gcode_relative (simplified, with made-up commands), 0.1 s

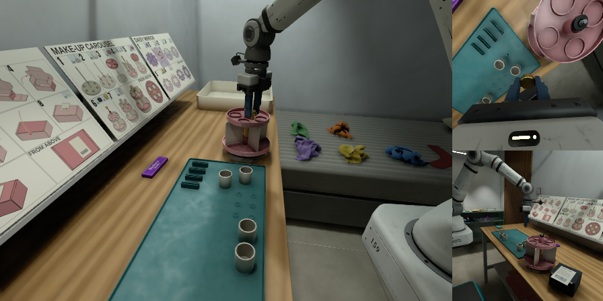R 424 -411 233, 0 0 -100, -65 -76 0, 30. Camera 468 288 483, 5 -87 -50, -100 -7 2

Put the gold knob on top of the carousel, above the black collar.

G91 G1 X0.4 Y-10.6 Z20.2 A-0.1 B-0.1 C2.6 S0.0
